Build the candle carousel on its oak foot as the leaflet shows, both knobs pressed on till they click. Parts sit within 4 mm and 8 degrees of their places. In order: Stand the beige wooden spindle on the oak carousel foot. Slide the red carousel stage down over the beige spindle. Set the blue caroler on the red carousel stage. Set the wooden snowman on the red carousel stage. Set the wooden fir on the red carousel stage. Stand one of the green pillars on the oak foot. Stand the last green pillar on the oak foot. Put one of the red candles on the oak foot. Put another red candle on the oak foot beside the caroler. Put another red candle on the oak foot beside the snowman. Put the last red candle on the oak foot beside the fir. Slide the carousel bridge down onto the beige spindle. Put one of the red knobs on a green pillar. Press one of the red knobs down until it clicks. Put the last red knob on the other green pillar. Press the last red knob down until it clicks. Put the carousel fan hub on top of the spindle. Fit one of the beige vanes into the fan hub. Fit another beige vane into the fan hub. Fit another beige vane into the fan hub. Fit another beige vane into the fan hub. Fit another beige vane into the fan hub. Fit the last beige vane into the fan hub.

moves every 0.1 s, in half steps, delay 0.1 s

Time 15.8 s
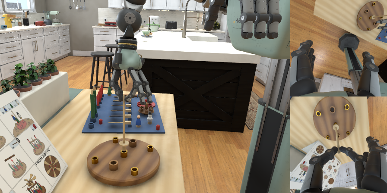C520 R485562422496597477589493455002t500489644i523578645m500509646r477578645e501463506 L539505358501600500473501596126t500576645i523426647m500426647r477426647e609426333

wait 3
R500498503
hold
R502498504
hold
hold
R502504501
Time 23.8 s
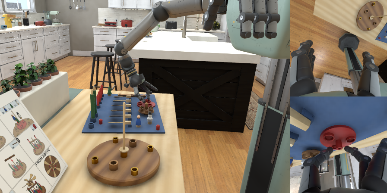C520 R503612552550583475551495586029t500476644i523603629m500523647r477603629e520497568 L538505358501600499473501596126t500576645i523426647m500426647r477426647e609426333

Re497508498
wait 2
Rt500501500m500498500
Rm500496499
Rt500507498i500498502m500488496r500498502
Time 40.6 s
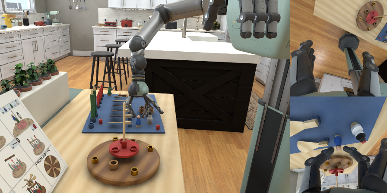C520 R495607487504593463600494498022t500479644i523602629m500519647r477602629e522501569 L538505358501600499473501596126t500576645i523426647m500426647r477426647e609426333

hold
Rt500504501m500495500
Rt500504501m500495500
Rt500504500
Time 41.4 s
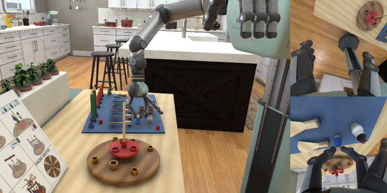C520 R495607487504593463600494498010t500485645i523602630m500512646r477602630e522501569 L538505358501600499473501596126t500576645i523426647m500426647r477426647e609426333

R503498500i500494505m500469482r500494505
Rt500521490i500494505m500468482r500494505
Rt500521489i500493505m500467480r500493505
R502496501t500522489i500493504m500466480
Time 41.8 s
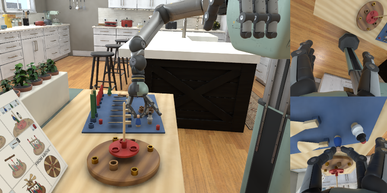C520 R495607487504593463600494498008t500486644i523593636m500512646r477594637e522501569 L538505358501600499473501596126t500576645i523426647m500426647r477426647e609426333

R502478501i500493504
R498456496i500493504r500496503
R484432485500490500500i500493504r500495503e486472492
R466418472500480500500t500521489i500493504m500467480r500496502e469464474
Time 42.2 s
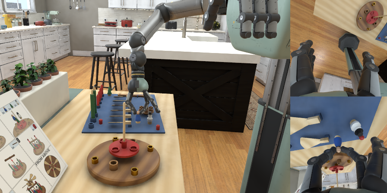C520 R494602487504593463600494498008t500486644i523586641m500512646r477589640e523499570 L538505358501600499473501596126t500576645i523426647m500426647r477426647e609426333

R442428453500468500500i500494503r500499500e450468447
R422450438500458500500r500499501e428476410
R414472424500454500500r500496502
R416486416500454500500t500522489m500466480r500497502
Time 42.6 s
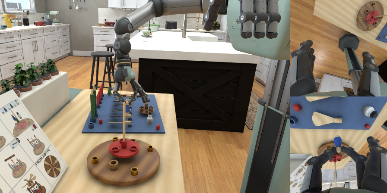C520 R480587475514592465597495525008t500486644i523579645m500512646r477586642e513492559 L538505358501600499473501596126t500576645i523426647m500426647r477426647e609426334

R432492405499456502500r500501499
R450490394500456503500i500499500r500500499
R478492387500454503500
R499492383500454503500r500498501
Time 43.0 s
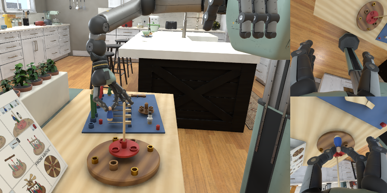C520 R467585454525592471583495556008t500486644i523578645m500512646r477583643e500490528 L538505358501600499473501596126t500576645i523426647m500426647r477426647e609426334

R520494385499456502500r500495502
R536494387499456502500
R541498398499458502500
R540504408499462502500
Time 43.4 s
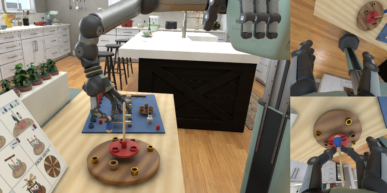C520 R471584429533592481559496581008t500486644i523577645m500512646r477578645e500489494 L538505358501600499473501596126t500576645i523426647m500426647r477426647e609426334

R531516436499474502500
R521526463499486502500
R510520487499494502500
R504510501
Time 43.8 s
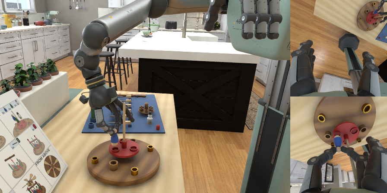C520 R476588416535592486545496589008t500486644i523577645m500512646r477578645e507492472 L539505357501600500473501596126t500576645i523426647m500426647r477426647e609426334

hold
hold
hold
hold
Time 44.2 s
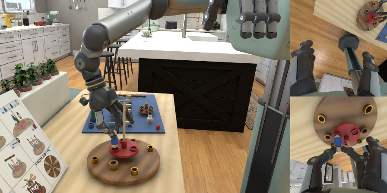C520 R477589416535593486544497590008t500486644i523577645m500512646r477578645e508493471 L538505358501600499473501596126t500576645i523426647m500426647r477426647e609426334

hold
R504498505
R505498506
hold
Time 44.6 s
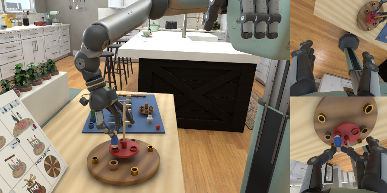C520 R477589416535593486544497590008t500486644i523577645m500512646r477578645e508493472 L539505358501600500473501596126t500576645i523426647m500426647r477426647e609426334

hold
hold
R504502505
R505506506
R505506506502500501500
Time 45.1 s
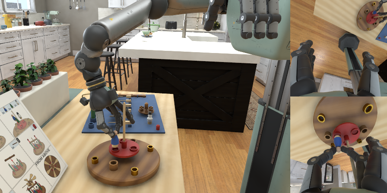C520 R477589416535593486544497590008t500486644i523577645m500512646r477578645e507493472 L538505358501600500473501596126t500576645i523426647m500426647r477426647e609426334

R504504505
hold
hold
hold
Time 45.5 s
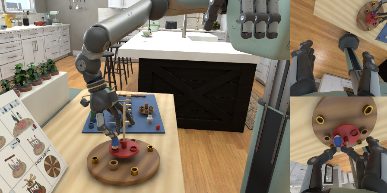C520 R477591416535593487544496590008t500486644i523577645m500512646r477578645e508494472 L538505358501600500473501596126t500576645i523426647m500426647r477426647e609426334

R505498504
hold
hold
R503502502
R503506500500500497500
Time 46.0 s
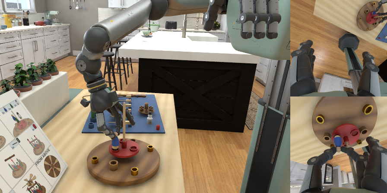C520 R477591416535593487544496590008t500486644i523577645m500512646r477578645e508494472 L538505358501600500473501596126t500576645i523426647m500426647r477426647e609426334

R504508501
R506506502
R505504504
hold
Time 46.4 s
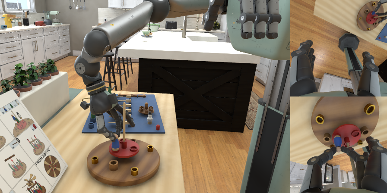C520 R477593416536592487544495590008t500486644i523577645m500512646r477578645e509496470 L538505358501600500473501596126t500576645i523426647m500426647r477426647e609426334

R502498504
hold
hold
R502500504
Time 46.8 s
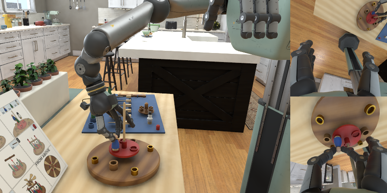C520 R477593416536592487544495590008t500486644i523577645m500512646r477578645e509496469 L538505358501600500473501596126t500576645i523426647m500426647r477426647e609426334

R501500506500500503500t500516492m500474486
Rt500506498m500490497
R504498505t500499500m500500501
Rm500501500
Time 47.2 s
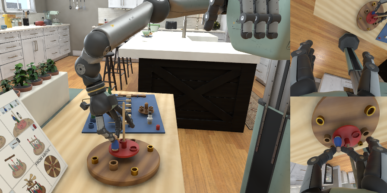C520 R477593416535593487544496590009t500486644i523577645m500512646r477578645e509496470 L538505358501600500473501596126t500576645i523426647m500426647r477426647e609426334

Rt500499500
Rm500500499
Rt500497500m500502499
Rt500496499m500503499
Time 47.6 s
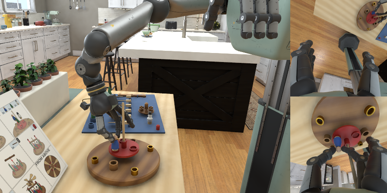C520 R477594416535593487544496590013t500484644i523577645m500514647r477578645e509496470 L538505358501600500473501596126t500576645i523426647m500426647r477426647e609426334

hold
Rt500498500i500509495m500503500r500509495
Ri500514493m500502501r500517491
Rt500499501i500518490r500517491
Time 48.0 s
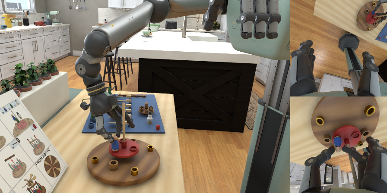C520 R477594416535593487544496590019t500480644i523579644m500517646r477579644e509496470 L538505358501600500473501596126t500576645i523426647m500426647r477426647e609426334

Ri500515490r500513492
Ri500511492r500509493
Ri500507494
R502494504t500498500m500502500r500504496
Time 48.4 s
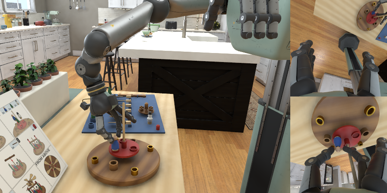C520 R477594416535593487544496590022t500479645i523598633m500519647r477598634e509496470 L538505358501600500473501596126t500576645i523426647m500426647r477426647e609426334

R502480504t500497500i500501499m500503500r500503497
R503464510t500498500m500502500
R496462542502506501500t500497500i500503498m500503500r500504496
R489466577503510502500i500504496
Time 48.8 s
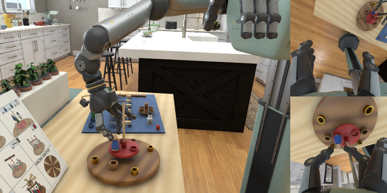C520 R477590416535593487544496590026t500477645i523599632m500521647r477599632e508493472 L538505358501600500473501596126t500576645i523426647m500426647r477426647e609426334

R484478603503514502500i500503497m500502500
R482490612502514504500i500502498
R489498617502514504500
R497498616503516502500
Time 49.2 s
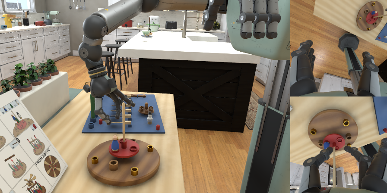C520 R473585433532594486551495586029t500476645i523602629m500523647r477599632e499487496 L538505358501600500473501596126t500576645i523426647m500426647r477426647e609426334

R511498614503516502500
R524498614505516504500
R540498609505514504500e518490615
R555498603503514502500e528488612
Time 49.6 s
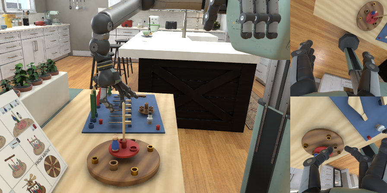C520 R474585461526595485563495578030t500475645i523603629m500523647r477599632e499485524 L538505358501600500473501596126t500576645i523426647m500426647r477426647e609426333

R570500593503516502500
R582500583505516504500
R590504574505514504500
R593512566504514501500
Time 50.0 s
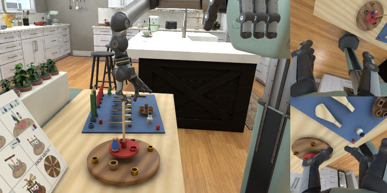C520 R489586482522596485571495570030t500475645i523603629m500523647r477599632e507483550 L538505358501600500473501596126t500576645i523426647m500426647r477426647e609426333

R581530555504514501500
R566546545504512501500
R542550527e512518514
R519546512
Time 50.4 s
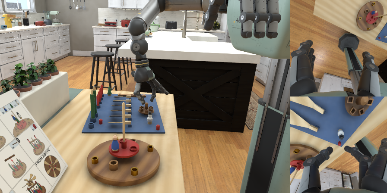C520 R506592494518597486578494562030t500475645i523603629m500523647r477599632e516487564 L539505358501600500473501596126t500576645i523426647m500426647r477426647e609426333

R505528504
R504512501
hold
hold
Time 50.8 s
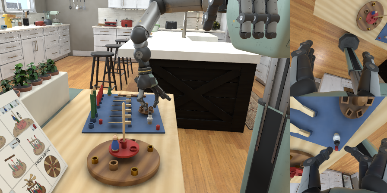C520 R508599496519597486578494562030t500475645i523603629m500523647r477599632e516490564 L538505358501600499473501596126t500576645i523426647m500426647r477426647e609425333

hold
R500500500
hold
R501510498
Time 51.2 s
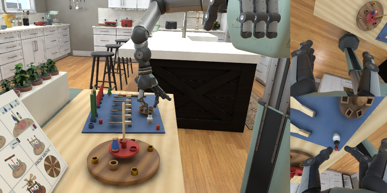C520 R508599496519597486578494562030t500475645i523603629m500523647r477599632e516490564 L539505358501600499473501596126t500576645i523426647m500426647r477426647e609425333

R501520496
R501528496500500503500
R501530498
R503526500
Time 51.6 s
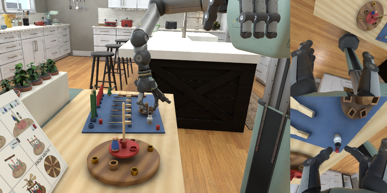C520 R508602495519597486578494562030t500475645i523603629m500523647r477599632e515492562 L538505358501600499473501596126t500576645i523426647m500426647r477426647e609425333

R503520500
R502510501
R502502501
hold
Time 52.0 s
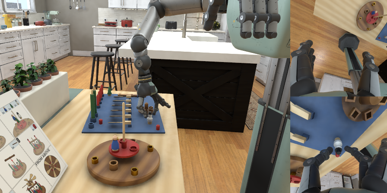C520 R508608495518597486578494562030t500475645i523603629m500523647r477599632e515494561 L538505358501600499473501596126t500576645i523426647m500426647r477426647e609425333

Rt500501500m500498500r500503497
Rt500504499i500498502m500493498r500502498
Rt500501500i500500501m500498500r500503497
Rt500503500m500496499
Rt500500501m500502501
hold
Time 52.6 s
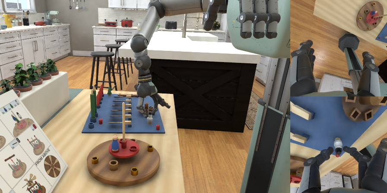C520 R508608495518597486578494562024t500478645i523602630m500519646r477598633e515494561 L538505358501600499473501596126t500576645i523426647m500426647r477426647e609425333

Rt500499500i500501499
hold
Ri500502498m500501500
R501500498
hold
R501500498
hold
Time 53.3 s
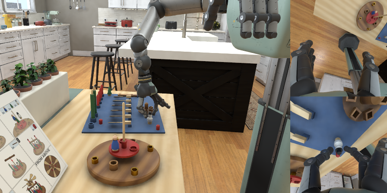C520 R508608495518597486578494562027t500477645i523601631m500521647r477598633e515494561 L538505358501600499473501596126t500576645i523426647m500426647r477426647e609425333

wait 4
R502500501
R503502502t500501500i500502498m500498500
Rt500505500m500495500
Rm500495500
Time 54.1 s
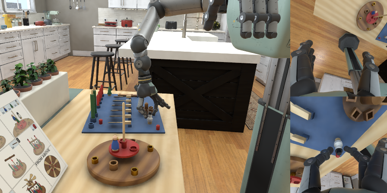C520 R508609495518597486578494562026t500477645i523601631m500521647r477598633e515495561 L538505358501600499473501596126t500576645i523426647m500426647r477426647e609425333

Rm500495500
Rt500505500m500495500
hold
Rt500504499i500502498m500492497
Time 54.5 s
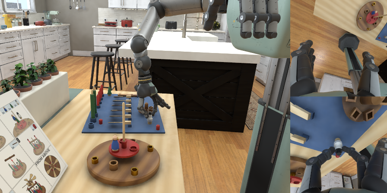C520 R508609495518597486578494562016t500482645i523600631m500516647r477598633e515495561 L538505358501600499473501596126t500576645i523426647m500426647r477426647e609425333

Rt500514494i500499500m500476488r500502499
Rt500523488i500496503m500464478r500498501
Ri500494505m500467481r500495504
Rt500522489i500495504r500494505
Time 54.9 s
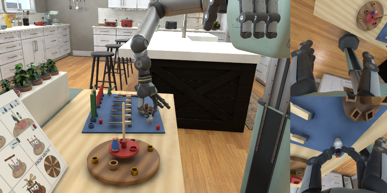C520 R508609495518597486578494562013t500483644i523597634m500514646r477598633e515495561 L538505358501600499473501596126t500576645i523426647m500426647r477426647e609425333

Ri500496502m500467481r500493505
Ri500497502m500466480r500494504
R502496501t500522489m500465480
R501482498i500495503r500495503
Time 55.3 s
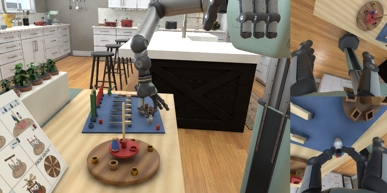C520 R508609495518597486578494562012t500484644i523590639m500514646r477590639e515495561 L538505358501600499473501596126t500576645i523426647m500426647r477426647e609425333

R498464493500502500500i500496503r500495503
R492450471500504500500
R481446445500508500500i500498501r500496502
R472454421500512500500i500502499e461482442
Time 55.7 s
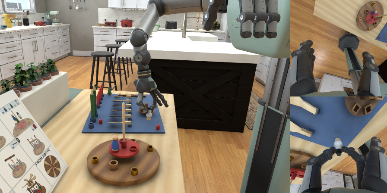C520 R506600491517597486580495560012t500484644i523587641m500514646r477585642e514492561 L539505358501600499473501596126t500576645i523426647m500426647r477426647e609425333

R466466406500516500500
R465478400500516500500i500500499m500466480r500497501
R462484398499516502500i500500499r500497501
R464486399499514502500i500499501r500497501
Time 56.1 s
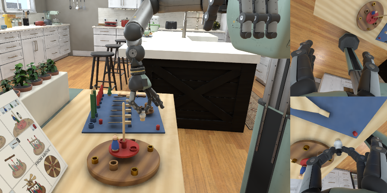C520 R498594470515597484586495550012t500484644i523586641m500514646r477581644e506490547 L538505358501600499473501596126t500576645i523426647m500426647r477426647e609426333

R464488402499514502500i500495503r500497501
R464488402499516502500
R466488403499516502500i500501499e480502407
R468488407499514502500e486496409
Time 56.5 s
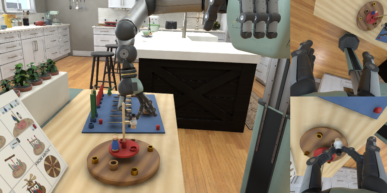C520 R490592448513597482591495540012t500484644i523580646m500514646r477578645e500491528 L538505358501600499473501596126t500576645i523426647m500426647r477426647e609426333

R471490420500512503500e494504420
R477492437500510503500e499504436
R486496459499508502500
R493498480
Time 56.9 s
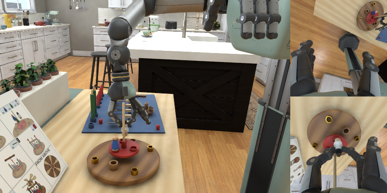C520 R484590431511598481595496532012t500484644i523584643m500514646r477578645e498491511 L538505358501600500473501596126t500576645i523426647m500426647r477426647e609426333

R498502496
hold
hold
hold
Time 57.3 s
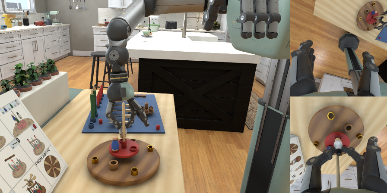C520 R483590430510598481595496531012t500484644i523584643m500514646r477578645e498492508 L538505358501600500473501596126t500576645i523426647m500426647r477426647e609426333

hold
hold
hold
R502498504
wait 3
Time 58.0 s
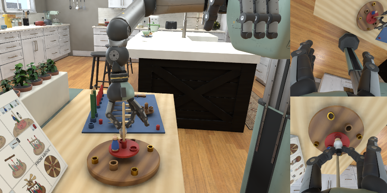C520 R483590430510598481595497531012t500484644i523584643m500514646r477578645e498492509 L538505358501600500473501596126t500576645i523426647m500426647r477426647e609426333

R502504504501500498500
R502510504504500495500
R500512503
R502508501
hold
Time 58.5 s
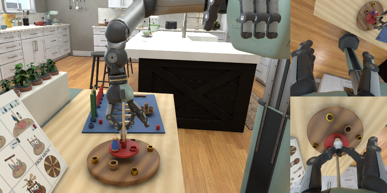C520 R483592430512598482595494531012t500484644i523584643m500514646r477578645e498493507 L538505358501600500473501596126t500576645i523426647m500426647r477426647e609426333

hold
hold
hold
hold
R499502502
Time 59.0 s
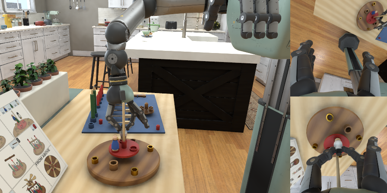C520 R483593430512598482595494531012t500484644i523584643m500514646r477578645e498493507 L539505358501600500473501596126t500576645i523426647m500426647r477426647e609426333

R500506500500500497500
R502508501
R503508502
hold
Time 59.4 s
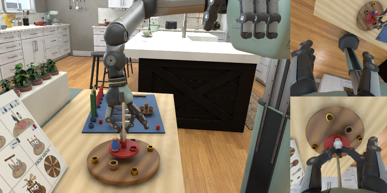C520 R483594430513597482595493531012t500484644i523584643m500514646r477578645e499494506 L538505358501600500473501596126t500576645i523426647m500426647r477426647e609426333

hold
hold
hold
R500500503
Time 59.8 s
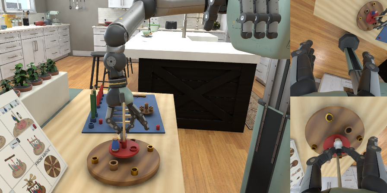C520 R483595430513597482595493531012t500484644i523584643m500514646r477578645e499494506 L538505358501600500473501596126t500576645i523426647m500426647r477426647e609426333

hold
hold
hold
R503500502499500502500
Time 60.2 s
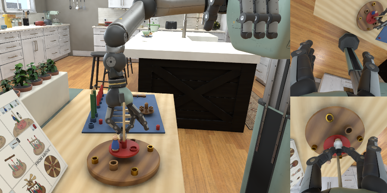C520 R483595430513597482595493531012t500484644i523584643m500514646r477578645e499494506 L538505358501600500473501596126t500576645i523426647m500426647r477426647e609426333

R503502502t500517493i500504498m500473487
R502502504t500506498i500501499m500490497
Rt500499500i500499500m500500501
Ri500499501m500500499
